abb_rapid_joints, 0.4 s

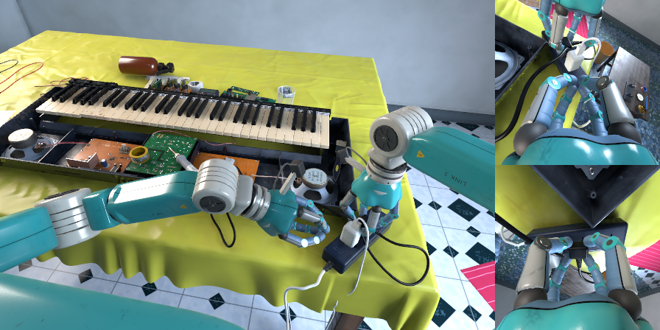R joints 91 82 -78 106 -78 86 -45, 469 -357 66, -2 1 -100, -3 -100 0, 28, tips 0 -19 122, 21 0 122, 0 22 122, -22 0 123. L joints 75 0 -52 86 -128 53 -17, 414 -267 88, 15 -85 -50, -34 -52 79, 8, tips 0 11 123, 10 0 123, 0 -10 123, -10 0 123. Torso joints 250. Camera 36 -194 559, 74 13 -66, 18 -98 2
T_ROB_R: MoveAbsJ [91.1,82.2,-77.6,105.6,-77.7,85.7,-45.3], vmax, fine, tool0;
T_ROB_R: g_MoveTo 27.5;
T_ROB_R: Set_thumb [0.0,-19.2,122.2];
T_ROB_R: Set_index [20.9,0.0,122.4];
T_ROB_R: Set_middle [0.0,21.7,122.5];
T_ROB_R: Set_ring [-21.8,0.0,122.8];
T_ROB_L: MoveAbsJ [75.3,0.1,-52.0,86.2,-128.3,52.6,-16.9], vmax, fine, tool0;
T_ROB_L: g_MoveTo 7.6;
T_ROB_L: Set_thumb [0.0,10.7,123.2];
T_ROB_L: Set_index [10.1,0.0,123.2];
T_ROB_L: Set_middle [0.0,-10.3,123.4];
T_ROB_L: Set_ring [-10.0,0.0,123.2];
Set_torso [250.3];

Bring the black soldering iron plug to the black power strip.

T_ROB_R: MoveAbsJ [91.1,82.1,-77.6,105.6,-77.8,85.7,-45.0], vmax, fine, tool0;
T_ROB_R: g_MoveTo 12.5;
T_ROB_R: Set_thumb [0.0,-9.9,118.1];
T_ROB_R: Set_index [5.9,2.0,116.3];
T_ROB_R: Set_middle [-2.0,5.8,115.5];
T_ROB_R: Set_ring [-5.2,0.0,116.0];
T_ROB_L: Set_thumb [0.0,11.4,123.0];
T_ROB_L: Set_index [9.8,0.0,123.0];
T_ROB_L: Set_middle [0.0,-10.2,122.6];
T_ROB_L: Set_ring [-9.8,0.0,123.0];
